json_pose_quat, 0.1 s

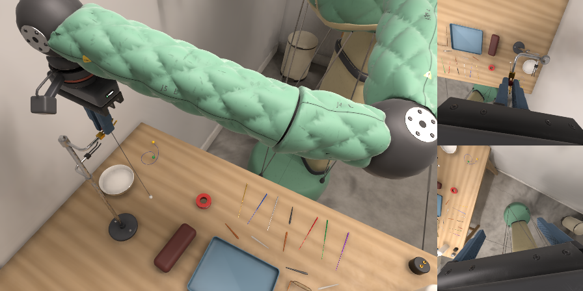R 443 39 562, 0 0 -100, 0 -100 0, 110. L 804 526 465, -1 1 -100, 79 -62 -1, 10. Camera 649 914 880, -11 -59 -80, -99 16 2
{"right": {"position": [0.443, 0.039, 0.562], "rotation": [0.001, 1.000, 0.000, -0.001], "gripper": 0.110}, "left": {"position": [0.804, 0.526, 0.465], "rotation": [0.004, -0.900, -0.437, 0.001], "gripper": 0.010}}

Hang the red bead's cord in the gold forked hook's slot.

{"right": {"rotation": [0.000, 1.000, 0.000, -0.001]}, "left": {"position": [0.804, 0.525, 0.463], "gripper": 0.000}}
